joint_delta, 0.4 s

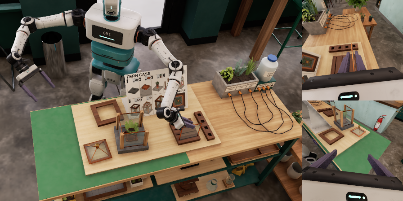R joints 80 59 -83 79 -47 62 -69, 564 -223 200, 20 76 -62, 97 -26 0, 128. L joints 89 53 -105 55 -123 106 127, 435 660 165, -43 65 -63, 81 58 5, 20. Torso joints 403. Base. Camera 1596 608 1600, -65 -12 -75, -30 95 11

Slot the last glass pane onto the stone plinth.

L484505500497501482505500 B500500500
